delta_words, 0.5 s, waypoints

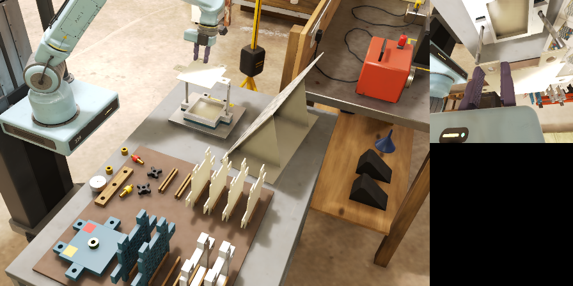R -6 729 1251, -8 98 -19, 91 0 -42, 27. Base. Camera 962, 3 66 75, 100 -4 0

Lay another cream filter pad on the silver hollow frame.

R right 20 down 29 away 44 tipaway 0 close 25 B500500500
